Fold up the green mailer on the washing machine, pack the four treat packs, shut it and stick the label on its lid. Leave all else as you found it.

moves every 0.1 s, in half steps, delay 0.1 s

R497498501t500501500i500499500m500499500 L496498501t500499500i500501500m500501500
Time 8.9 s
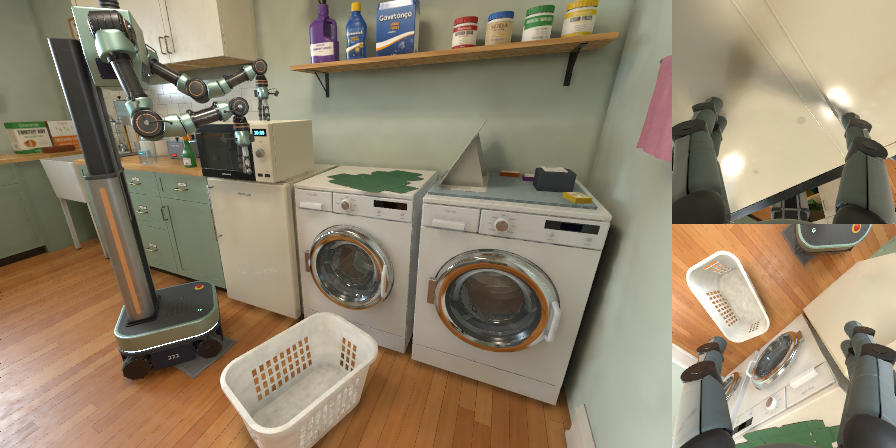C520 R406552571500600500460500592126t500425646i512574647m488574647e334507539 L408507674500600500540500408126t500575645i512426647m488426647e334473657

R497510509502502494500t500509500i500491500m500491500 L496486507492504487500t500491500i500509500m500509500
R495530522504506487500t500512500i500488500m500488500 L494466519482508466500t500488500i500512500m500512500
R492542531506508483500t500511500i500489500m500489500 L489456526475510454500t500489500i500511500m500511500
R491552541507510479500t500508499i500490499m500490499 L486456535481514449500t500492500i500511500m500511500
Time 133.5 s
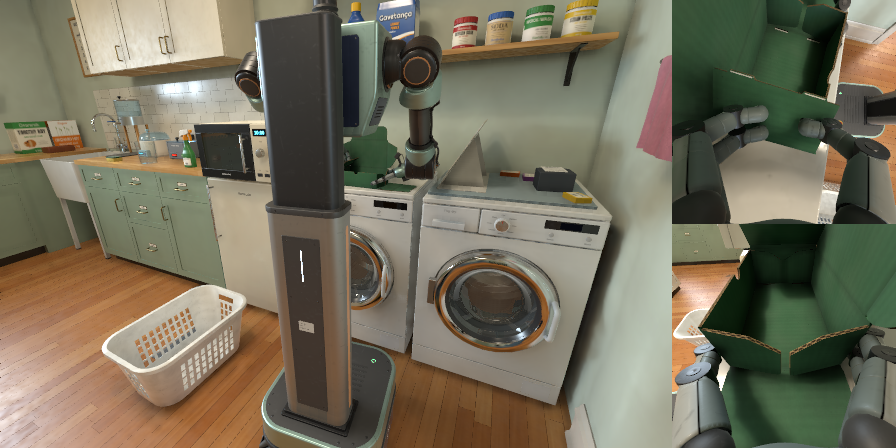C520 R549576606422540548551497586126t500426645i512579643m488575645e567542503 L510560626550585482469498405031t500524628i512476630m488476630e457526563

L495498503520486492500t500506502i500498500m500498500
Rt500509503i500494503m500490504 L492502504499470497500t500505502
Rm500490504 L489506507479450499500t500505501i500498500m500498500
L487508508468440500500
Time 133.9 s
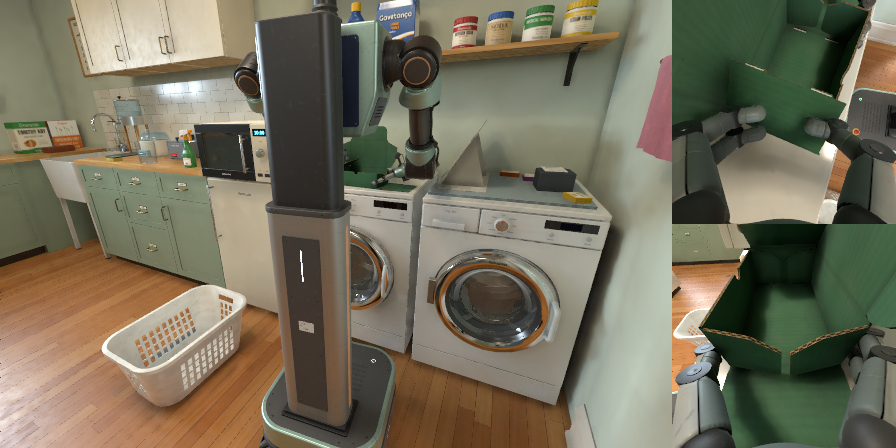C520 R549576606422541548551497586126t500426645i512579643m488575645e567542503 L509560628554584496485505401038t500529630i512474631m488474630e453533558

L487508508466440501500t500503501i500498500
L490508505463440503500m500499500
L491508501463442503500i500499500
L490508499463444504500t500499500
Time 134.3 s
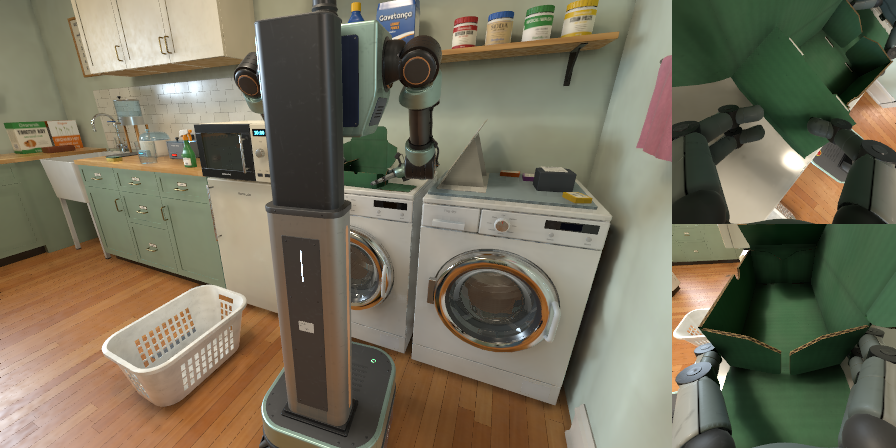C520 R549576606422541548552497586126t500426645i512579644m488575645e567542503 L506561629554584498529479407043t500532630i512472631m488473631e451533557

L491508497462446506500
L491506497462446506500t500498500
L491506495464450507500t500498500
L495504496477468505500t500498500
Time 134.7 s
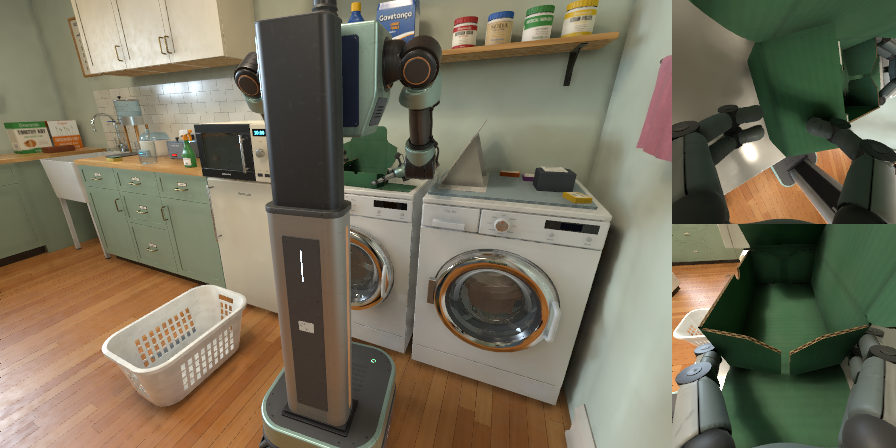C520 R549576606422541548552497586126t500426645i512579644m488575645e567542503 L504563629552585495563458435041t500531630i512472631m488472631e450533558

hold
L501500498500498500500
Lt500499500
L501502496
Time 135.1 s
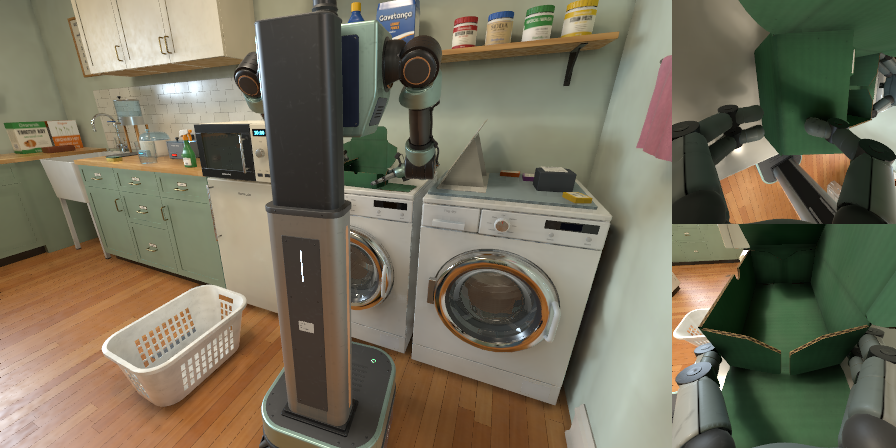C520 R549576606422541548552497586126t500426645i512579644m488575645e567542503 L504564629551586494570454444040t500529630i512472631m488472631e450533558

L513510494t500499500
L524520491501500503500
L527528496506498502500t500498500i500502499m500502499
L524532504513498500500t500498500i500504499m500504499
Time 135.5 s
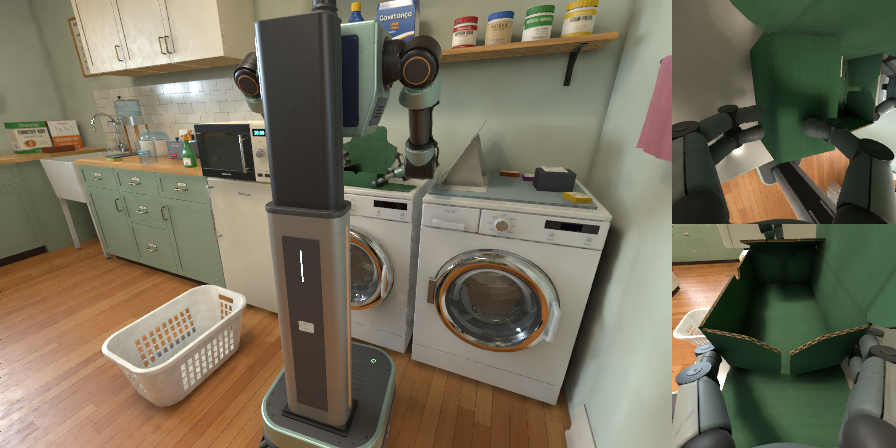C520 R549576606422541548552497586126t500426645i512579644m488575645e567542503 L507566628551586495570455444038t500527628i512472631m488472631e452533557

L519532513516498495500t500495499i500505498m500505498
L515532518519498494500t500498500i500503499m500503499
L514532521522498492500t500500501i500501500m500501500
L515530524523498493500
